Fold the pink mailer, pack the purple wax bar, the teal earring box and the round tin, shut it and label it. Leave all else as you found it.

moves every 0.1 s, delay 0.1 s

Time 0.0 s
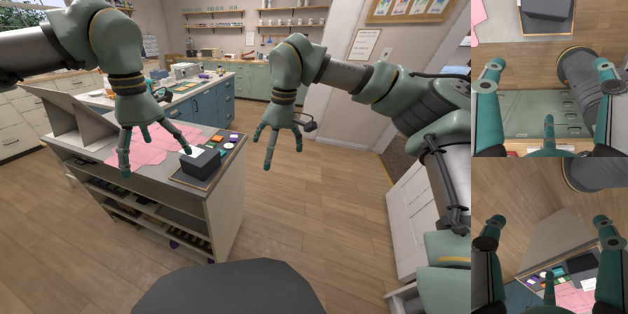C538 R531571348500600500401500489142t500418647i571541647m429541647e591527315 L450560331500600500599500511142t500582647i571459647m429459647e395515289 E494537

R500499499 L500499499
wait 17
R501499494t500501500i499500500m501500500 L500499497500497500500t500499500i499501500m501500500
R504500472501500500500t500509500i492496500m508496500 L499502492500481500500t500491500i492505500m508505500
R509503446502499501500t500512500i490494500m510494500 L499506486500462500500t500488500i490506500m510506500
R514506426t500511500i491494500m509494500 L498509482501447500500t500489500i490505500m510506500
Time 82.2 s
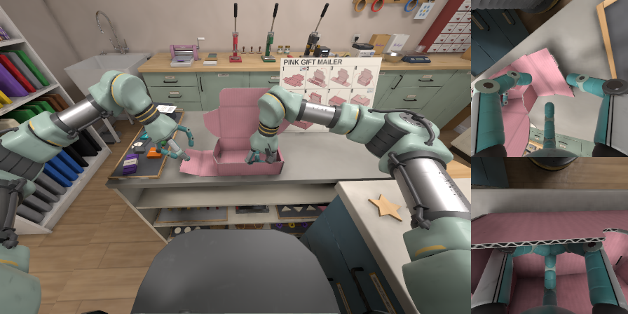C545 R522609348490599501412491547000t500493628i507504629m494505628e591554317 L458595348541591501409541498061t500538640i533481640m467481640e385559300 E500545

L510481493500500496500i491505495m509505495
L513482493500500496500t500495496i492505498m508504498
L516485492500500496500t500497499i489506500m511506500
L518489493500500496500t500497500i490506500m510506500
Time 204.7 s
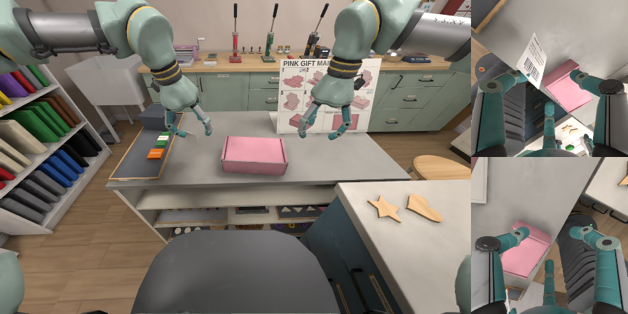C546 R560568344499600500492500400074t500455647i539522647m461522646e611517295 L472569348519597516509483598073t500545647i538478646m462478647e402511300 E500545

hold
hold
R494502505498498500500t500508500i493496500m507496500 L518499497506499497500t500491500m507504500
R489505512496496500500t500512500i490494500m510494500 L537500496513499494500t500488500m510506500
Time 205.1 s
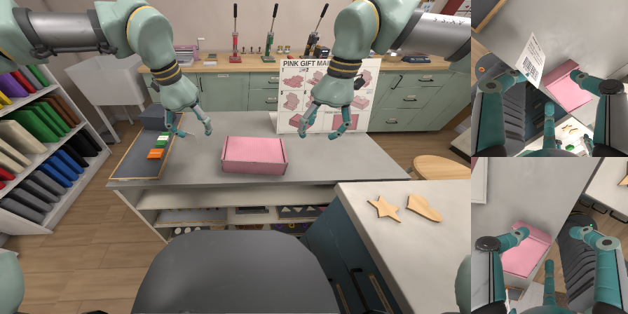C546 R560568344499600500492500400073t500455647i539522647m461522646e611517295 L472568348519597516509482598074t500545647i539477646m462478647e402511300 E500545

R484508517495494500500t500512500i490494500m510494500 L551500494518500491500t500492500m507504500
R483509519494493500500t500512500i489494500m510494500 L554500494520500490500t500500499i494504500m503502499e517500510
R482509519494493500500t500512500i489494500m510494500 L553500493520500489500t500497498i486508498m507504497
R482508519494493500500t500512500i489494500m510494500 L552500493520500489500t500490496i479512495m515508494
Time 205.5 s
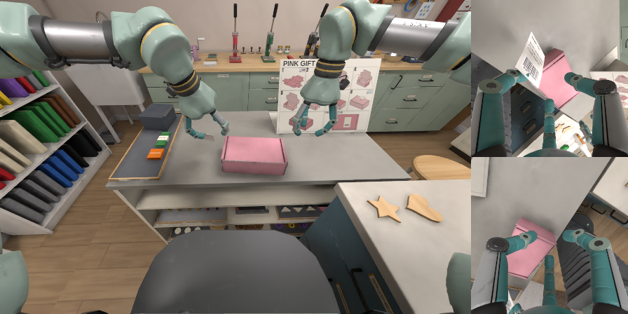C546 R555571349499600494498494400045t500470647i527515647m473515647e605518300 L488569348527590534506464593060t500537646i537479646m470482646e405511302 E500545

R482508519494494500500t500512500i489494500m511494500 L550501492517500490500t500489496i482510494m515508494
R482508519495494500500t500510500i490494500m511494500 L548502493514500492500t500485496i482510494m516510494
R482509519495493500500t500505500i495497500m505498500 L546503494512500494500t500489498i489506497m510506497
R483509519495493500500t500504500i495497500m505497500 L545504495511500494500t500508504i512493506m487493506
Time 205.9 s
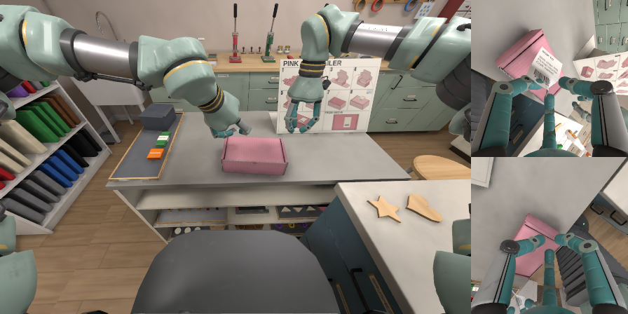C546 R550574356500599487505487401018t500484647i515509647m485509647e594518307 L504569346535579550501447585021t500522642i515491640m486492640e413511306 E500545

R483509519494493500500t500503499i496498498m504498498 L543506495511500494500t500512505i519489508m484491507e537504515
R482508519494494501500t500507497i491495496m508495496 L540507495511500494500i521488507
R482508519494494501500t500501500i499500500m501499500 L538509496511500495500i514492503
R483508518495494500500t500498501 L534509496510500495500
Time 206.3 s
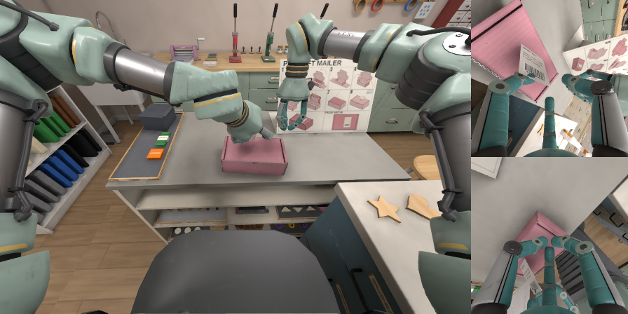C546 R544577362501598480513480403005t500490645i508505645m491505645e582520313 L518571345540570559497437577050t500532646i532482648m473485646e425511311 E500545

R488506513496495500500 L525507497
Ri502501501m499501501 Li500501500
R497499501500499500500 Li497502500
Li495503499
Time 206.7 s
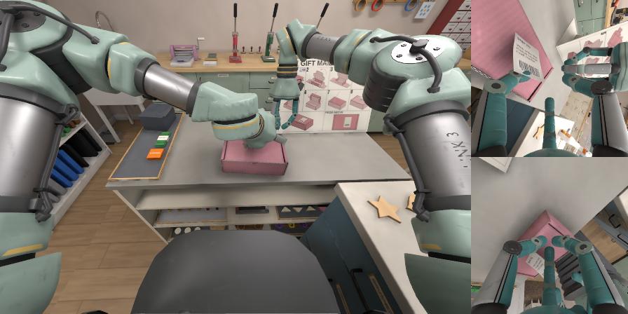C546 R541579366502597475518475405010t500487647i511507647m489506647e571523317 L526573345542565564495432573055t500532647i537479649m472484646e435514313 E500545

Li494503499
Li495503498
Li495503499
Li496502499
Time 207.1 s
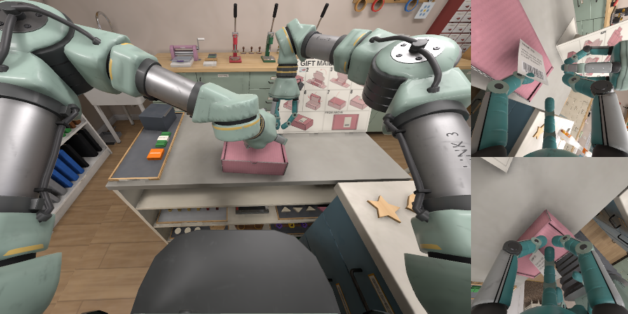C546 R540579367502597476518476405011t500487647i511507647m489507647e571523317 L526573345542564564495431573050t500532647i531482647m472484646e435514314 E500545

R500500498
Li498501499
hold
hold
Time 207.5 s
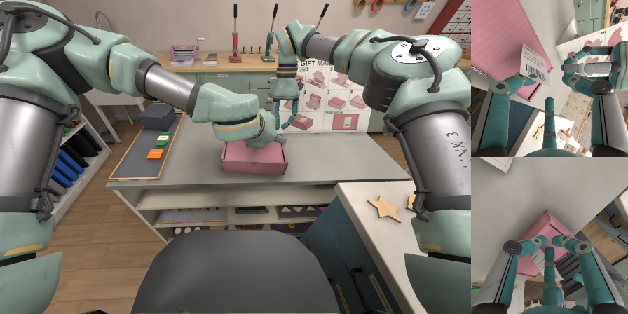C546 R540579366502597476518476405011t500487647i511507647m489507647e571523317 L526574345542565564495432573048t500532647i527484646m472484646e435514314 E500545

R500499498
hold
L499499498t500496499i496503499m505503499
L498500498t500491497i490506497m511506496
L497501498t500486495i484509494m517510493
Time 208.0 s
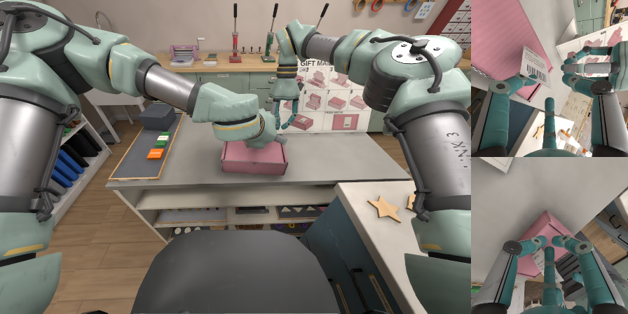C546 R541579366502597476518476405011t500487647i511507647m489507647e571523317 L526574345542565564495432573046t500532646i526485646m473485646e435514314 E500545

L496502498t500488496i486508494m515508494
L496502498t500490497i488507495m512507495
L496502497t500495500i494503499m506503499
L497502497t500494499i494503499m506503499
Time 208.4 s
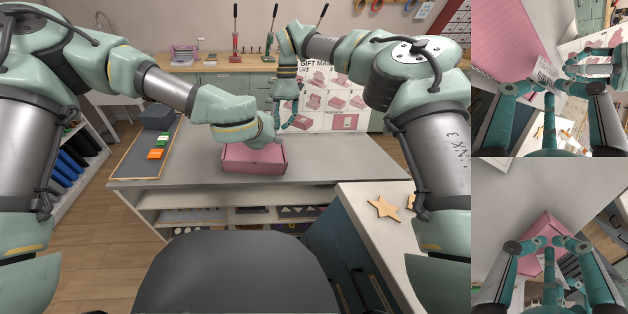C546 R541579366502597476518476405011t500487647i511507647m489507647e571523317 L525574345542564564495432573011t500517642i511494640m490494640e434514314 E500545

L497502497t500496500i497501500m503502500
L497501498i498501501m502501501
L497501498t500502503i503498503m497498503
L497501498t500502502i502499502m498499502
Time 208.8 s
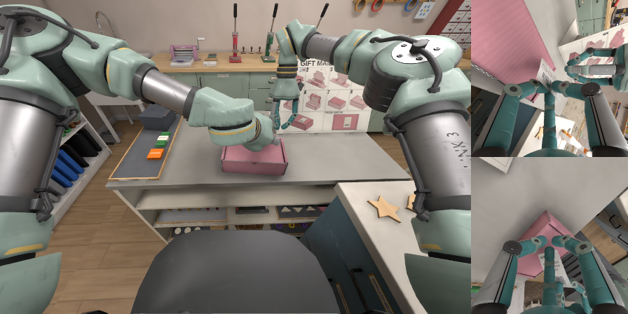C546 R541579366502597476518476405011t500487647i511507647m489507647e571523317 L524575344542565564495432573002t500512642i507496640m493496640e433515314 E500545

L496502498t500500501i501500501m499499501
Lt500498500i499501500m501500500
L496502499
L497501498m501501500
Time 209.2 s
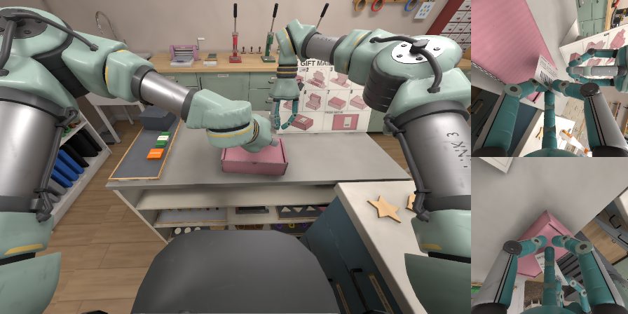C546 R541579366502597476518476405011t500487647i511507647m489507647e571523317 L523576344542564564495431573005t500513643i509495642m492495642e433516314 E500545

L497501498t500499500i498501500m501501500
L497501498m501501500
L497501498t500498500m502501500
L497502498
